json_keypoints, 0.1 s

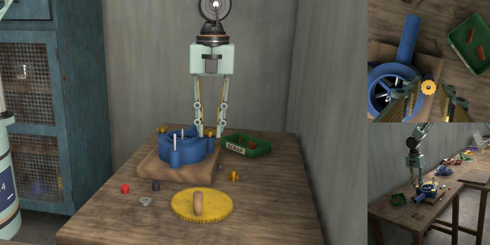R 744 172 105, 0 0 -100, 99 12 0, 36. Base. Camera 877 -734 407, -22 93 -30, 97 23 1
{"arm": {"points": [743.5, 172.2, 225.0, 715.6, 168.8, 105.0, 771.5, 175.4, 105.0]}, "base": [0.0, 0.0, 0.000]}

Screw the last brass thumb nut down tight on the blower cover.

{"arm": {"points": [743.5, 172.1, 225.1, 717.9, 160.5, 105.0, 769.3, 183.6, 105.1]}, "base": [0.2, 0.1, 0.000]}
